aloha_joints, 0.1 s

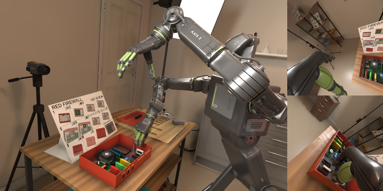R joints 79 46 -102 114 44 -43 38, 470 -95 83, 13 -3 -99, 68 73 7, 14, tips 13 31 123, 17 59 125, 3 61 126, -10 42 57, -22 41 52. L joints 111 23 -69 72 71 -98 45, 577 120 480, 0 0 -100, -100 0 0, 96, tips 15 12 123, 21 -106 124, 4 -106 125, -13 -107 122, -28 -104 102. Torso joints 443. Base. Camera 708 724 568, -25 -93 -25, -97 23 11
[1.936, 0.407, -1.211, 1.263, 1.246, -1.718, 0.784, 1.00, 0.015, 0.012, 0.123, 0.021, -0.106, 0.124, 0.004, -0.106, 0.125, -0.013, -0.107, 0.122, -0.028, -0.104, 0.102, 1.382, 0.802, -1.784, 1.986, 0.761, -0.744, 0.669, 0.14, 0.013, 0.031, 0.123, 0.017, 0.059, 0.125, 0.003, 0.061, 0.126, -0.010, 0.042, 0.057, -0.022, 0.041, 0.052, 0.443, 0.000, 0.000, 0.000]

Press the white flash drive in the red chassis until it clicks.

[1.935, 0.406, -1.212, 1.260, 1.245, -1.717, 0.783, 1.00, 0.015, 0.012, 0.123, 0.021, -0.106, 0.124, 0.004, -0.106, 0.125, -0.013, -0.107, 0.122, -0.028, -0.104, 0.102, 1.411, 0.809, -1.775, 2.001, 0.803, -0.762, 0.652, 0.15, 0.015, 0.032, 0.124, 0.020, 0.061, 0.126, 0.005, 0.062, 0.126, -0.010, 0.039, 0.060, -0.021, 0.040, 0.056, 0.443, 0.000, 0.000, 0.000]
